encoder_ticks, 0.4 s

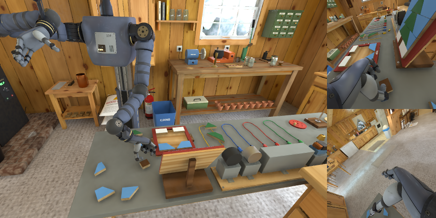R joints 98 41 -82 130 -135 87 -21, 531 -56 1310, 53 67 -52, 71 -69 -17, 96, tips 15 -12 123, 21 106 124, 4 106 125, -13 107 122, -28 104 102. L joints 24 0 -8 64 -39 -100 142, 536 322 841, 32 27 -91, 63 -78 -1, 22, tips 16 -21 107, 17 -73 107, 6 -44 73, -10 -41 65, -22 -39 58. Torso joints 839. Base. Camera 1040 457 1428, -85 -10 -51, -13 99 2
3163,2513,1115,3531,510,3033,1808,96,15,-12,123,21,106,124,4,106,125,-13,107,122,-28,104,102,2318,2044,1955,2773,1601,910,3662,22,16,-21,107,17,-73,107,6,-44,73,-10,-41,65,-22,-39,58,839,0,0,2048

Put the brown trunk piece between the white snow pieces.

3162,2514,1115,3530,510,3031,1806,96,15,-12,123,21,106,124,4,106,125,-13,107,122,-28,104,102,2358,2028,1962,2685,1602,941,3701,31,15,-15,108,15,-79,108,6,-43,75,-10,-40,67,-22,-40,59,839,0,0,2048
